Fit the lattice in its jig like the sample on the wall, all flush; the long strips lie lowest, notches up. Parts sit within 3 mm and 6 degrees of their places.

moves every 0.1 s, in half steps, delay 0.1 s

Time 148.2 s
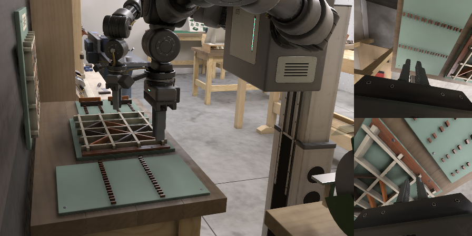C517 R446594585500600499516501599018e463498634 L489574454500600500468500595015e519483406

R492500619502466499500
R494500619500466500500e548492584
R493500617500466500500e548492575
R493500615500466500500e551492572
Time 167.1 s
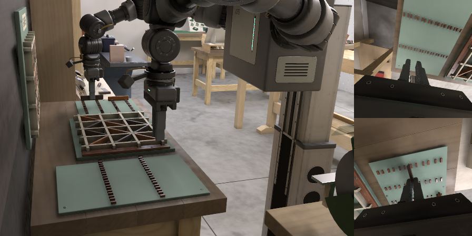C517 R415595621500600500463500593006e466501643 L489574455500600500468500595015e519483406

R549488414503462495500
R549498412503460495500
R549502414503460495500
R551500412503460495500
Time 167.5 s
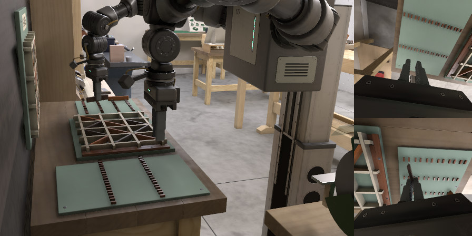C517 R424593604502600503441499580006e465497639 L489574454500600500468500595015e519483406

R551500412503460497500e484488448
R551500412503460497500e484486440
R549500414503462495500
R546500417503464495500
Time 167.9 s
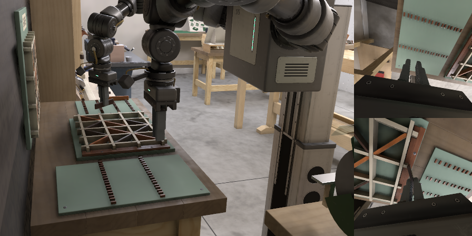C517 R434593587503600506421499561006e461495629 L489574454500600500468500595015e519483406

R542504425503468497500
R533512442501478498500
R522516462
R511514482
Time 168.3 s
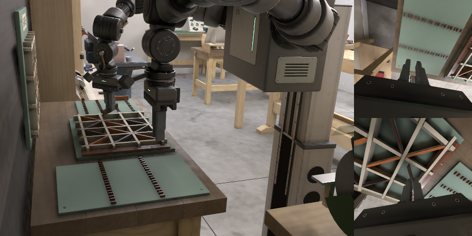C517 R441594573504600509411500545006e459494617 L489574454500600500468500595015e519483406

hold
hold
hold
hold
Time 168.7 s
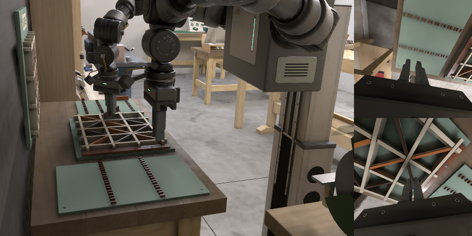C517 R442596572504600508411500545006e459496615 L489574455500600500468500595015e519483406

R500504500
R501510502
R500514500
R498514499499498502500
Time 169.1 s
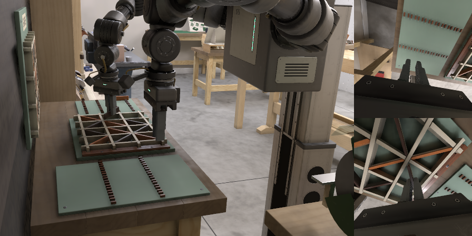C517 R442597572505600508411500545006e458496615 L489574454500600500468500595015e519483406

R498518499495498504500
R500522500489500505500
R502522501487500506500
R501518502487500506500
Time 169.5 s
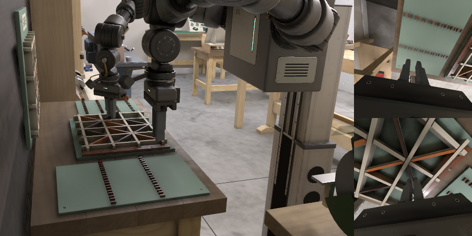C517 R442601572502600504410500545006e458499617 L489574454500600500468500595015e519483406

R501512502
hold
hold
R500502500500500500512
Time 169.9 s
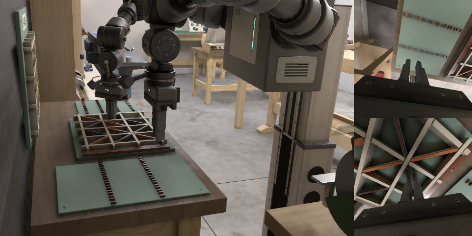C517 R442603572500600500410500544006e459501621 L489574454500600500468500595015e519483406

hold
hold
hold
R500494500
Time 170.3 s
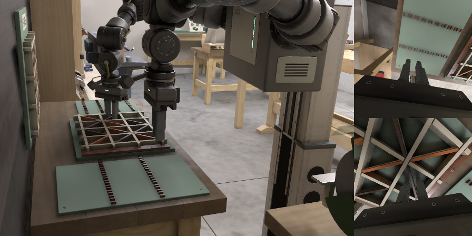C517 R442603572500600500410500545018e459501621 L489574455500600500468500595015e519483406

R501474502
R499454511500502500500
R496454543500512500500
R496466578500522500500e522476573
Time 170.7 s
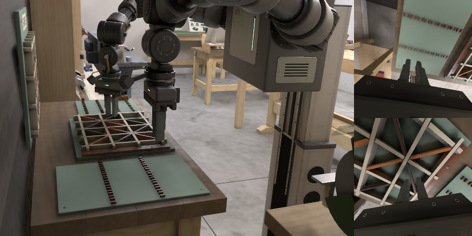C517 R442597573500600500411500545018e460498623 L489574454500600500468500595015e519483406

R494484604500530500500e529484589
R493494615500534500500e534492592
R492500617500534500500
R493500615500534500500
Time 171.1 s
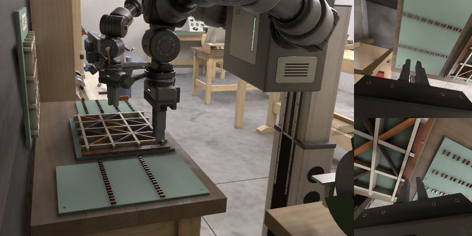C517 R441594594499600499422500563018e465495639 L489574455500600500468500595015e519483406

R493500615502534499500
R493500617502536499500
R493500615500534500500
R493500615500534500500
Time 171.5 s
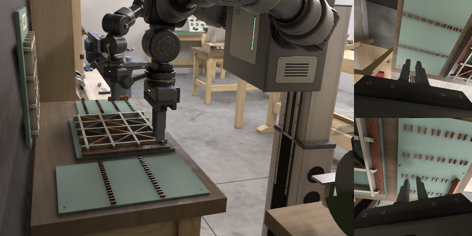C517 R439594617500600500439500580018e474496656 L489574454500600500468500595015e519483406

R493500615500534500500e543500552
R492500613502534499500e542502548
R493502600502530499500e535512540
R494508585500524500500e528522531
